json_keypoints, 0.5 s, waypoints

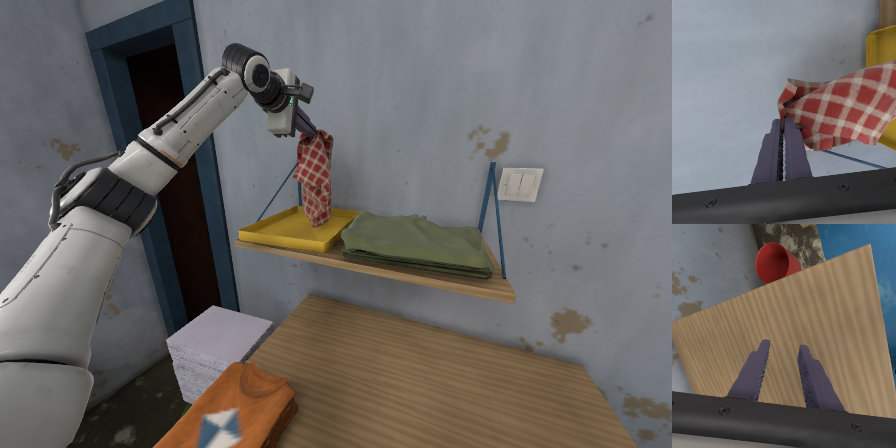R 409 -214 996, 43 0 -90, -89 17 -42, 39. L 626 544 1484, 90 33 -29, -27 -10 -96, 4. Base. Head 39 17. Camera 143 59 1420, 74 60 -30, 63 -78 0
{"right": {"points": [357.8, -213.7, 1104.5, 435.5, -218.6, 1008.5, 383.2, -208.9, 983.7]}, "left": {"points": [518.1, 504.9, 1518.8, 622.7, 542.7, 1472.1, 629.3, 545.2, 1495.2]}, "base": [0.0, 0.0, 0.000], "head": [0.682, 0.301]}

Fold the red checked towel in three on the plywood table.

{"right": {"points": [357.5, -214.1, 1104.4, 435.1, -219.0, 1008.5, 382.8, -209.2, 983.6]}, "left": {"points": [477.2, 488.7, 1561.8, 581.3, 526.5, 1514.0, 588.1, 528.9, 1536.8]}, "base": [-0.1, 0.0, 0.000]}
